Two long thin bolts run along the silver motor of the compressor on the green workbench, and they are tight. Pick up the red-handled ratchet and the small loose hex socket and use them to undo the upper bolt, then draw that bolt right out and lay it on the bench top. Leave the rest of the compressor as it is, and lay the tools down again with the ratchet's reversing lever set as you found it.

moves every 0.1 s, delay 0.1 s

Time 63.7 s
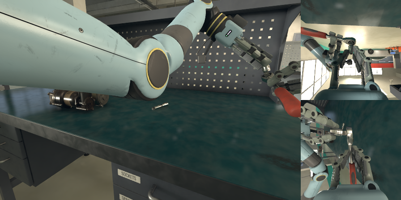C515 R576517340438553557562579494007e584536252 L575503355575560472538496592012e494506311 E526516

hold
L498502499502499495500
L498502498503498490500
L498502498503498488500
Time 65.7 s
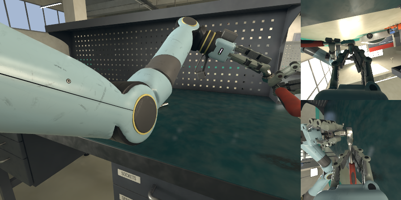C515 R577517340437554556561579493007e585536252 L575506354587540473540470586012e490520308 E526516

R499498499500497500500 L500500499509513500500
R500497499499497500500 L500500499509513500500
L501501499509513500500
R500498499499498500500 L501501499509513500500
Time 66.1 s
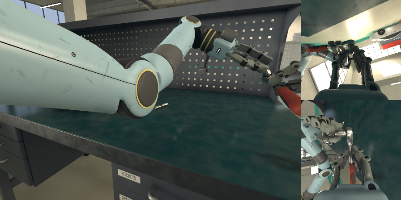C515 R577517340436555554562579493007e585535253 L575506354581545462556460573012e490511312 E526516

R499497499500497500500 L500500499509513500500
R499497499500497499500 L500500499509513500500
R500497499 L501501499509513501500
R500497499499498500500 L501501498508512501500
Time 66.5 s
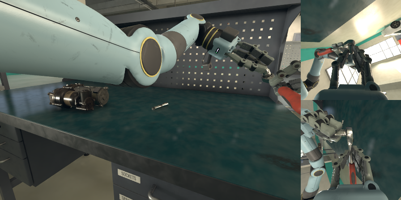C515 R577517340435556551562578494007e586533254 L575506354573550453568452555012e492497316 E526516

L500500498505507501500
L500500499502503500500
R499498500501499500500
hold
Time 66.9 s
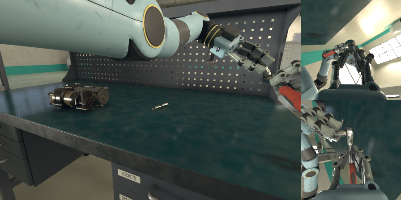C515 R577517340434556550562578494007e586533254 L575506354569553451572449547012e493490317 E526516

hold
L500500498500500500519
hold
hold
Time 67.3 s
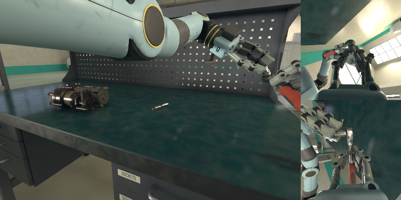C515 R577516340434556550562578495007e586532254 L575506354569553451572449547021e493491316 E526516

hold
hold
hold
R499498500 L498498501500499500530
R498496502498501502500 L490490507500499497500
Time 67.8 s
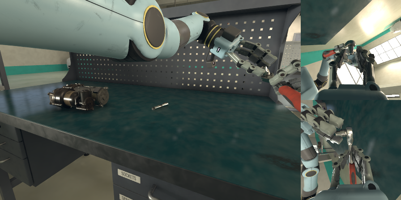C515 R577516340434556550562578495007e586532255 L575506354569553451572450548032e493491316 E526516

R495493505496501505500 L482483513500499494500
R492488510493502508500 L481485517501497490500
R489485514491503511500 L486492518501496486500
R487482516489504512500 L489497519501495484500
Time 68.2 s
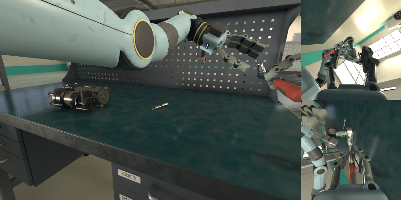C515 R574512344429553546553584485007e586527259 L568501361578543455562439549062e487497319 E526516

R487482516489504513500 L490498519501495483500
R488481515489504513500 L489497517501495483500
R488482515489504512500 L488497517501494484500
R488482515489504512500 L487497516501494484500
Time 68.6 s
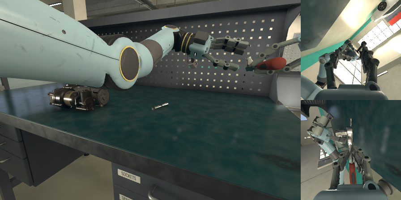C515 R569505351422546542535588468007e584519265 L564500369589524462542426552062e480506320 E526516

R487482515489504512500 L486496515501494484500
R487481514489504512500 L487496514501493484500
R487481514488504512500 L487496514501492484500
R487481514488504512500 L486496513501492484500
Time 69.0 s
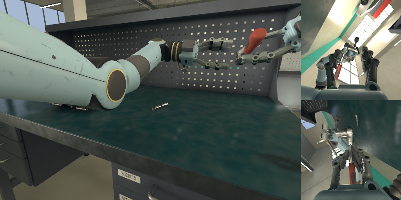C515 R563497358416538539516586451007e583510270 L558498375596503471518417553062e474515319 E526516

R488483513489503511500 L488495511501493485500
R493488508494502507500 L501496505501496490500
R498494503498501503500 L516496498500498496500
R500498500499501501500 L524496493
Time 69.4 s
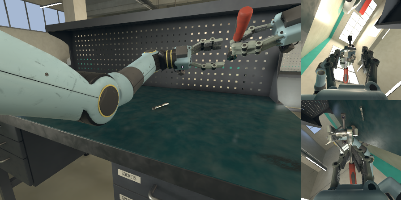C515 R560493362414533538506581442007e582504272 L558497378597489478502415553062e473519318 E526516

L523496493
L513497496
hold
R500499499 L500500500
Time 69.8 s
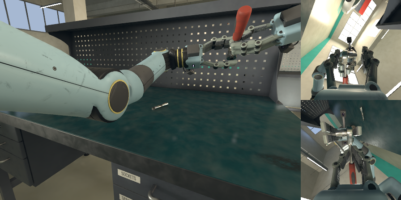C515 R560493362414533538505581441007e581504272 L564496376597489478502415553062e477517317 E526516

hold
L500499499
L499499499500500500484
L499500499
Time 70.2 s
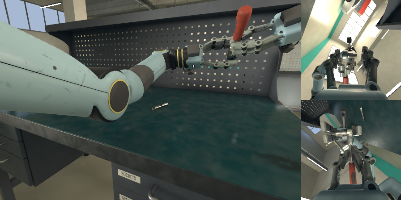C515 R560493362414533538505581441007e582504272 L564496376597489478502415553059e477517317 E526516

L500500499500500500471
L500500499
hold
hold
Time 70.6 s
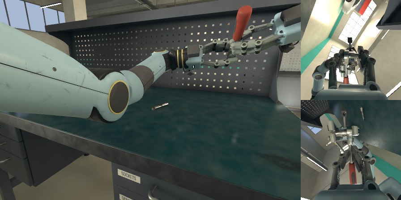C515 R560492362414533538505581441007e582504272 L564497376597489478502416553038e477517317 E526516

hold
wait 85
L500498499500500500516
hold
hold
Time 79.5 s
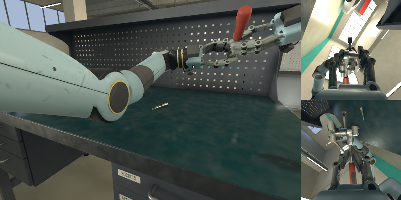C515 R560492362414533538505581441007e582504272 L564496376597489478503415553043e477517317 E526516

hold
R501499501499501499500 L496502501
R506504507496504495500 L484507505497502502500
R510508512492508492500 L473510507496504504500
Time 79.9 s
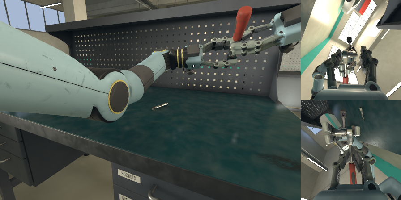C515 R560493363415535538506580440007e582503272 L563497376597489478503416554054e475517318 E526516

R511507512491509491500 L477503501499504509500
R510505510492508491500 L487493493503504514500
R510502507494507491500 L494484487507504516500
R508501505495506492500 L494482487510503515500
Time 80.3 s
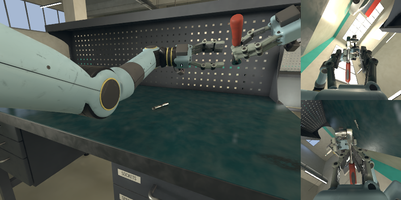C515 R565496367425550543508571430007e581496274 L555497376596504472519417553054e472515320 E526516

R507499504495505493500 L494481488512503514500
R506497503496504494500 L495482489513503513500
R505495502497504494500 L497482490514503512500
R505495502497504495500 L498483490515502511500
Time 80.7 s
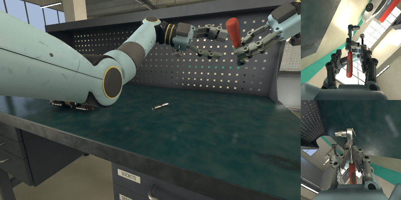C515 R568496370434561544510565425007e580491275 L553490371592529472538415537054e474509321 E526516

R504494501497503495500 L499483490516502509500
R503494500497503495500 L499485490516502508500
R503493500498503494500 L499487491516502507500
R503492500498502495500 L500487491517502506500
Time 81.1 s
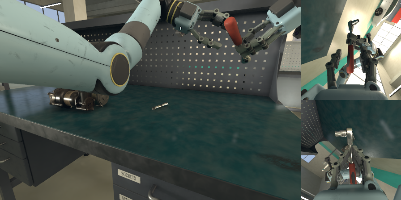C515 R570494370441567544511561421007e579487276 L552483367586547479550415516054e478505321 E526516

R503490500498502495500 L500488492518501506500
R503489499498502495500 L500489492518501504500
R502489499498502494500 L501490493518500503500
R501489499499502495500 L501492493518500502500
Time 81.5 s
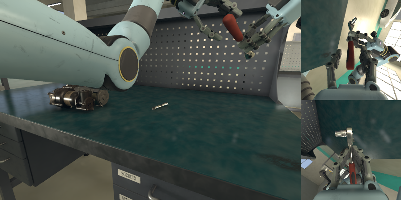C515 R571491370448573544513558419007e578481277 L552479364582557492557418493054e483504319 E526516

R501488498499502495500 L501492494518500501500
R501487498499502495500 L501492495518499499500
R501485498498502494500 L502491496518499498500
R501485497498502494500 L503492496518499497500
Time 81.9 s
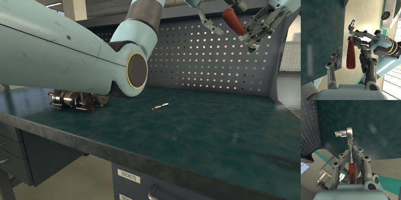C515 R572486370455578544515555418007e576476277 L553475362581558509558423472054e487508316 E526516

R501483496499502494500 L504491497518498496500
R501482496499502494500 L504490498517498495500
R500480495499502493500 L505487498516498493500
R499479494498503492500 L505486498516498491486
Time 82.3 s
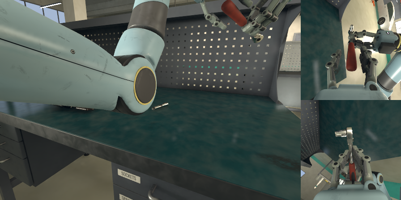C515 R572479369464583543517551416007e574470277 L555471361584548525554429454054e490514311 E526516

R499476493498503492500 L506485498515497489500
R500477493499503493500 L506484499513497489500
R500486495500502496500 L504490499
R500495499 L501497499502500498500
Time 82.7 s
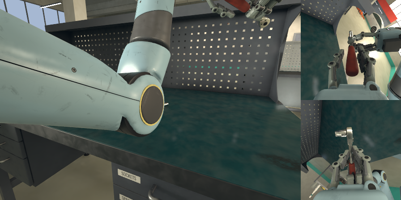C515 R572470366475587543519548414007e572464277 L558465361588530536546433442040e493519306 E526516

L500499500
hold
L500499499
hold
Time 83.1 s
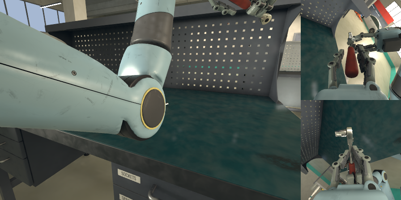C515 R572470366475587543519548414007e571463276 L558465361589529536546433442040e493519306 E526516

hold
hold
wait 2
L500499499500499501460
L500499499500498501500
